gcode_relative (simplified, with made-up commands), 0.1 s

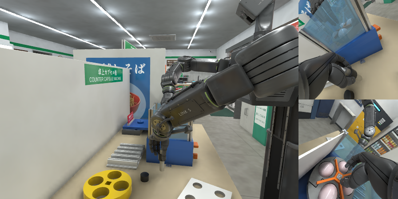R 425 9 948, 0 0 -100, 1 100 0, 31, tips 13 18 105, 20 61 105, 6 62 105, -8 34 56, -18 33 50. L 449 193 845, -2 -3 -100, -28 96 -2, 22, tips 13 -23 104, 18 -58 105, 4 -57 104, -10 -53 102, -23 -55 91. Base. Camera 414 775 1142, 15 -98 -14, -99 -15 1

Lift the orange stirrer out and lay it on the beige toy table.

T2 G91 G1 X0.2 Y0.5 Z-5.8 A0.0 B0.0 C0.0 S7.1
